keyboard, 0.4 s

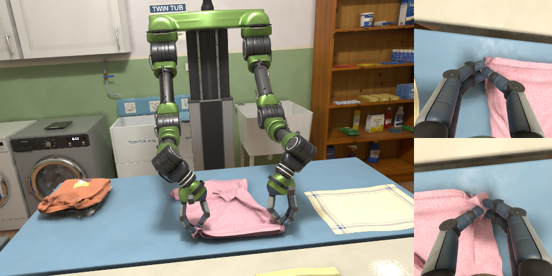R -71 562 818, 2 98 -21, -100 0 -9, 0, tips 0 -7 144, 12 7 146, -12 8 146. L 214 560 828, 2 97 -24, -100 0 -9, 0, tips 0 6 146, 12 -5 147, -12 -2 145. Base. Camera 1458, -2 31 95, 100 6 0

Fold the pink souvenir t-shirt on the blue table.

R> d2 f6 s7 k1 L> d3 f6 s3
